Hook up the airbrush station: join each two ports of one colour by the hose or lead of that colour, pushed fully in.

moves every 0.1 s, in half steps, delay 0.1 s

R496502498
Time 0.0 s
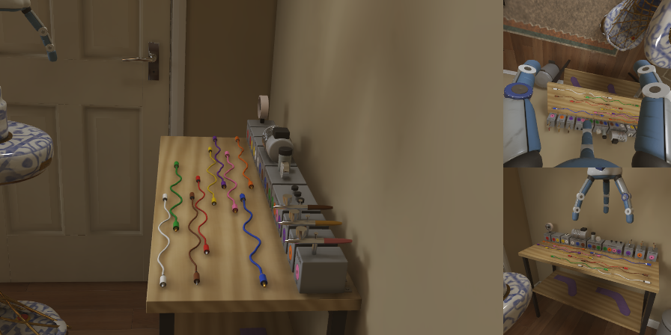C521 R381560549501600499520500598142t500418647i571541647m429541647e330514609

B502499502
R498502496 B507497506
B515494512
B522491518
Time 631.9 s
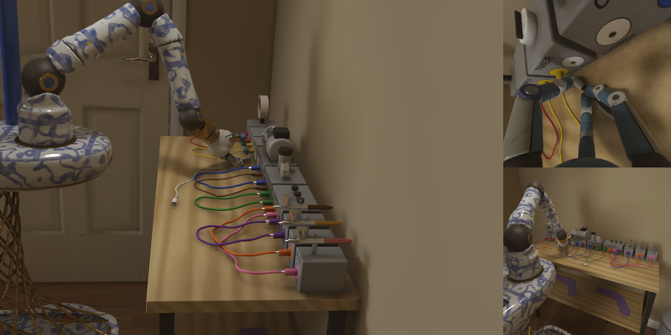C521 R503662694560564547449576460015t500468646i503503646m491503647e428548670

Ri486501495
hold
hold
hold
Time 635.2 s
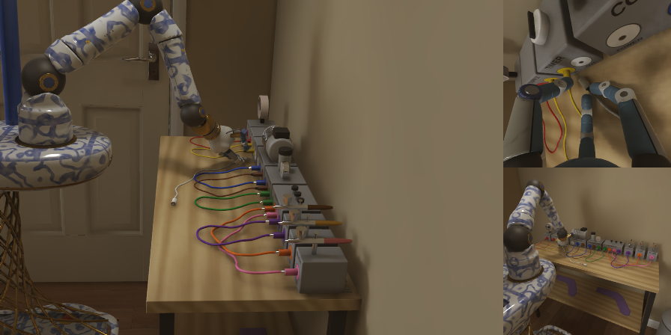C521 R503660695558565550451576458023t500468646i511507646m488506647e427546668

R498510498
Ri501501501m500501500
Ri502503502m500503501
Ri503504503m500504501
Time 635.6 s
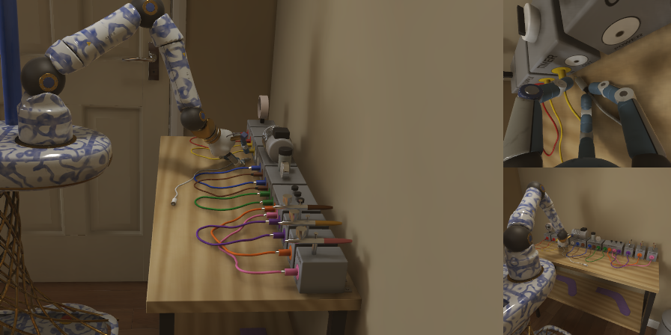C521 R503662696558564550451577458022t500468646i511505646m488505646e428548669

Ri503506503m501505501
Ri504507503m500506501
R500506498i504508503m500506502
hold
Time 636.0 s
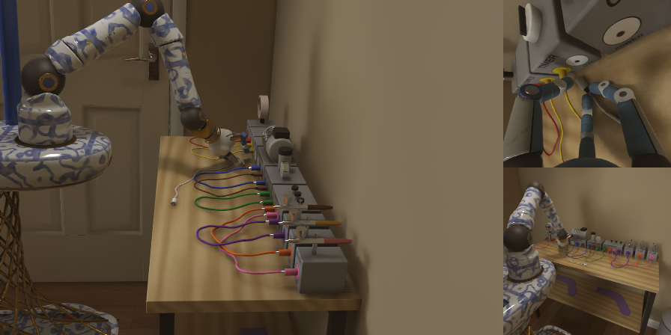C521 R503662696558564550451577458023t500468646i511506647m489507646e428548669

hold
Ri500501499m499499500
Rm498499499
Ri493497498m505495498
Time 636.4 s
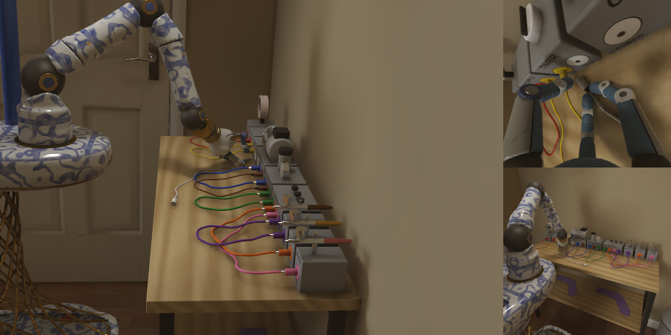C521 R503661696558564550451577458023t500468646i511506647m489507647e428548669

Ri489495497m511494497
Ri488496499m512495498
Ri488497498m514496497
Ri486499496m516497494
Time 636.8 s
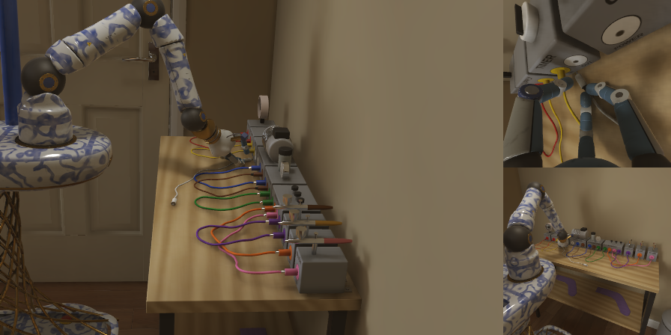C521 R503662696558565550451576458016t500468646i507502646m492502647e429549669

Ri485500493m517499491
Ri486503492m516502491
Ri490507494m513506493
Ri493509495m510508494
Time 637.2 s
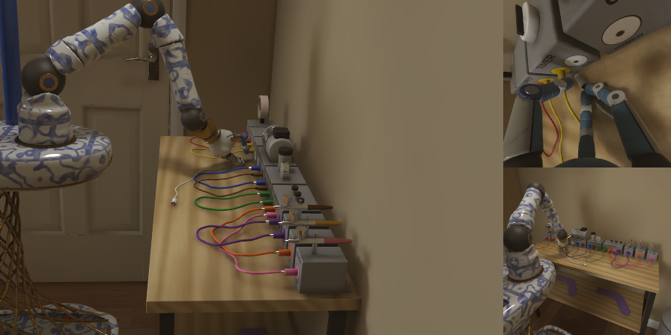C521 R503662696558564550451576458014t500468646i506503647m494503647e429548669

Ri493509495m509507494
Ri491506494m508505494
Ri489503494m509501494
Ri487499495m509497495
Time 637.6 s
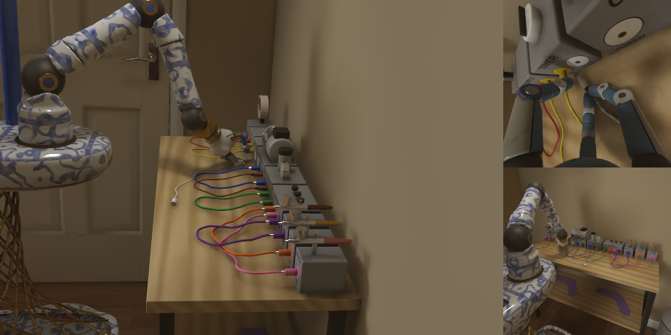C521 R504662696558564550451577458018t500468646i507507644m494507644e428548669

Ri486496497m510493497
R495502495i489495499m510491498
R486488489i490495499m509492499
R478472481i490495497m512492496
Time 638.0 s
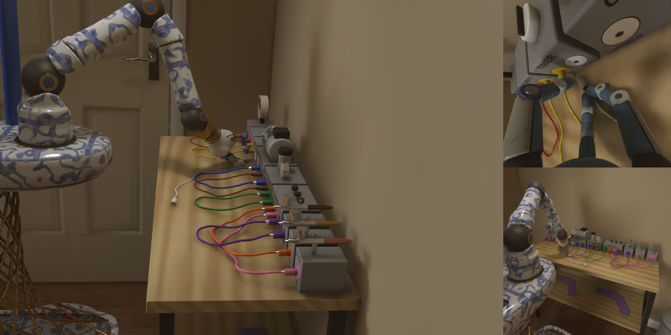C521 R503662696558564550451576458015t500468646i505503647m493504647e428548669

R478466479i489497494m513493493
R485468484i493502495m511498492
R492480490i498510498m506505496
Ri500515498m503510497
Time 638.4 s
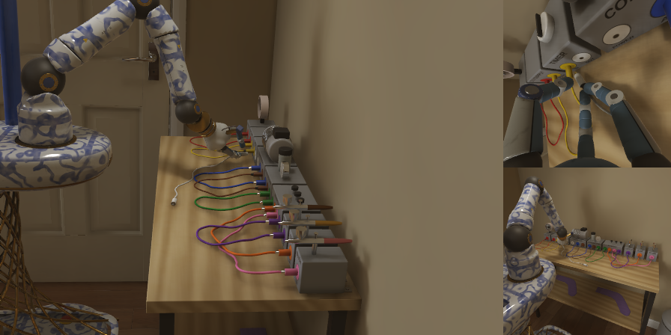C521 R499655692558564549451576458014t500468646i506499647m494499647e425542667

Ri499515498m502510497
hold
Ri496489498m502490498
Ri495483498m504479497
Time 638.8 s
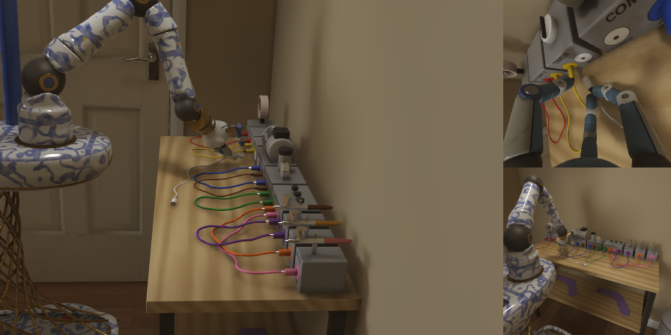C521 R499654692558565549451576458027t500468646i509514646m493513646e424541666

Rm504480497
Ri495494498m504488497
Rm504492497
Rm504491496
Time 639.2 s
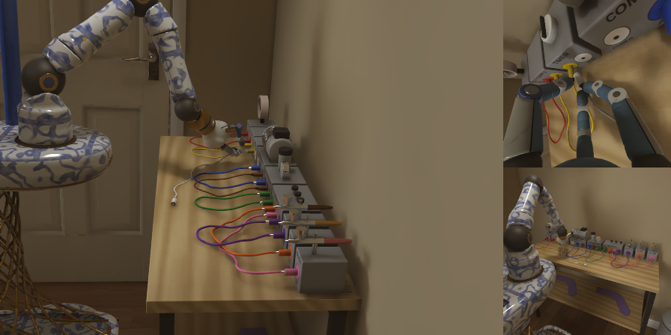C521 R499654692558565550451576458018t500468646i508497646m492494645e424541666

Rm503492497
Ri497498499
hold
hold
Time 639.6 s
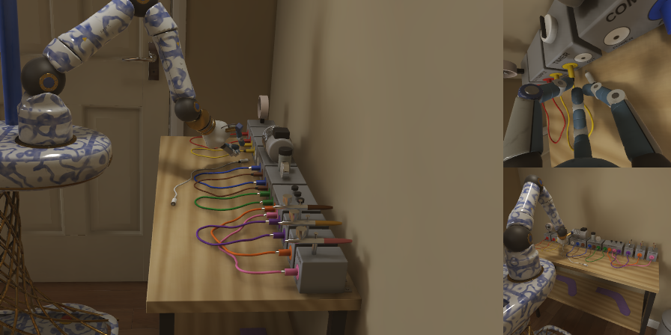C521 R499654692558564550451576458019t500468646i504497644m495485642e424541666

R497500497502506498500
R494500499503516497500
R491500502503524495500
R489502504503530495500
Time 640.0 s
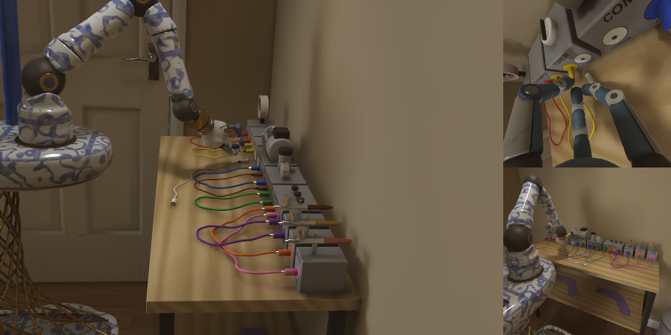C521 R499654692562563547449577462020t500468646i503496645m495484642e423541668

R488502499503532495500
R488500499502532492500e456524583
R489500502502534492500e444532596
R491500502502534492500e439538595
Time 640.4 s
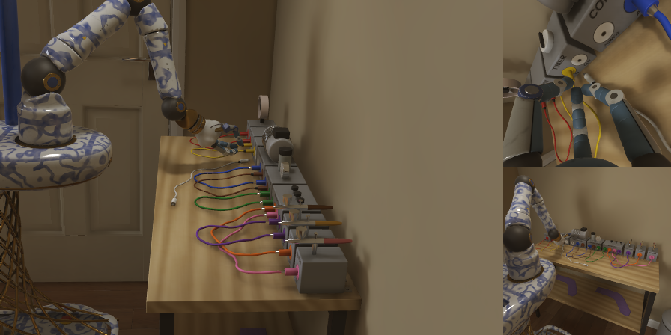C521 R497654693573559533446580476020t500468646i503496644m495484642e416542679

R490500500500532492500e439540585
R492500500500530492500e436542580
R492500500499526494500e440544571
R494500501499518496500e449540557
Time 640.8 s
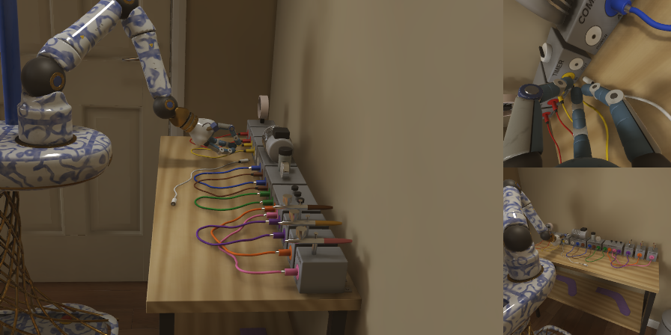C521 R495654694582555516446583490020t500468646i503496644m495484642e405547693

R498498498501510496500
R499500496500504498500
hold
hold
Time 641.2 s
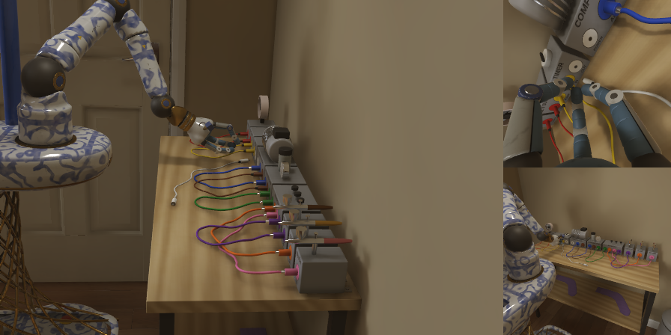C521 R494653694584554509447584495020t500468646i503496644m495484642e399549699

Ri507507501m496513503
Ri508509502m496518504
Ri507509502m495518504
Rm495512502
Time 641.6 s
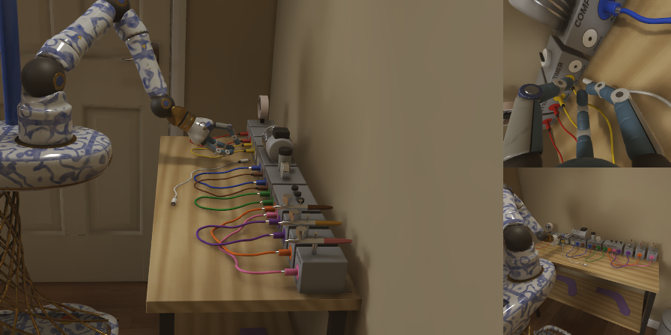C521 R494653694584554509447584495017t500468646i509503646m493498645e399550699

hold
hold
hold
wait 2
R509506496499486504500
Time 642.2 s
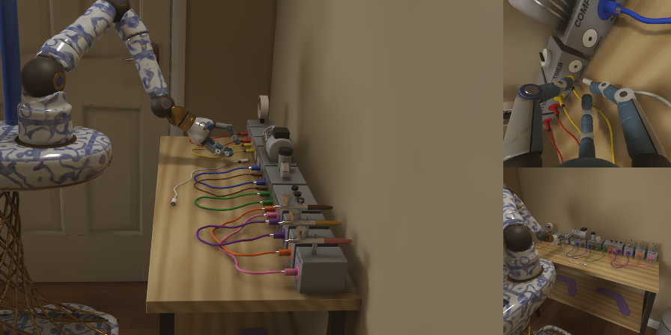C521 R494653694584554509447584495023t500468646i511507647m488506646e399550699

R519514496498472508500
R524516493497464512500
R522518494497462512500
R517520496497464512500
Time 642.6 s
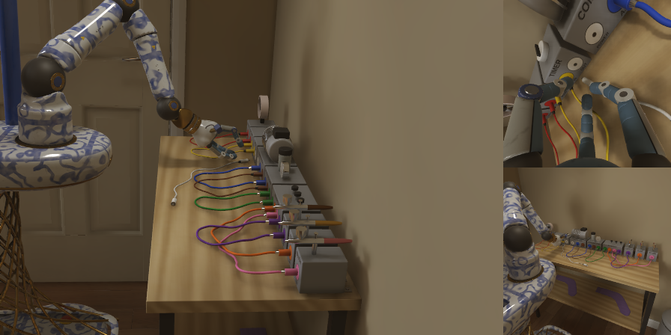C521 R498656694579558521444581484023t500468646i511507647m488506646e409548692

R515522497498466510500
R509522496499478506500
R503522495499490504500
R498514498
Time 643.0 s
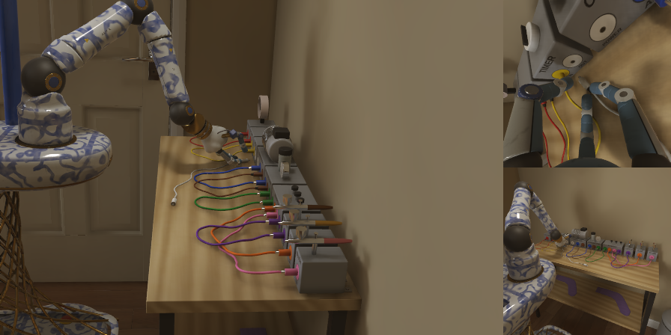C521 R501661695568564536444577470023t500468646i511507647m488506646e419549682

hold
Ri501504501m500503501
Ri502506501m500505502
Ri502508502m500507502
